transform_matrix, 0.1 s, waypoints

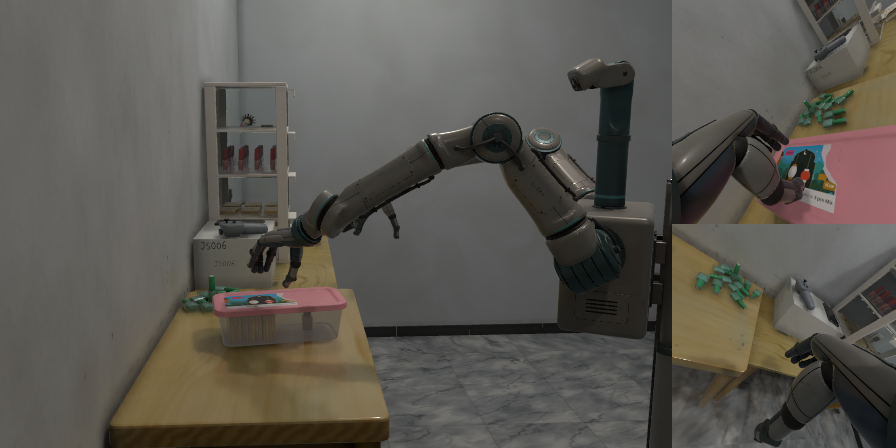R 648 -169 153, 0 0 -100, 100 9 0, 93, tips 15 -10 122, 21 103 119, 4 105 123, -13 105 119, -28 101 98. L 682 313 142, 33 -8 -94, -92 21 -34, 51, tips 15 -14 122, 21 -80 124, 4 -80 123, -13 -82 120, -28 -83 106. Camera -40 1522 487, 43 -89 -17, -90 -43 0
right matrix: -0.090 0.996 0.000 0.648 0.996 0.090 0.000 -0.169 0.000 0.000 -1.000 0.153; gripper: 0.093; thumb: 0.015 -0.010 0.122; index: 0.021 0.103 0.119; middle: 0.004 0.105 0.123; ring: -0.013 0.105 0.119; little: -0.028 0.101 0.098
left matrix: -0.225 -0.917 0.329 0.682 -0.974 0.209 -0.083 0.313 0.007 -0.339 -0.941 0.142; gripper: 0.051; thumb: 0.015 -0.014 0.122; index: 0.021 -0.080 0.124; middle: 0.004 -0.080 0.123; ring: -0.013 -0.082 0.120; little: -0.028 -0.083 0.106

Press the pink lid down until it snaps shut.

right matrix: -0.090 0.996 0.004 0.647 0.996 0.090 0.002 -0.168 0.002 0.004 -1.000 0.153
left matrix: -0.356 -0.833 0.424 0.625 -0.934 0.308 -0.179 0.386 0.019 -0.460 -0.888 0.146; gripper: 0.060; thumb: 0.015 -0.010 0.122; index: 0.021 -0.085 0.123; middle: 0.004 -0.085 0.122; ring: -0.013 -0.085 0.120; little: -0.028 -0.086 0.106
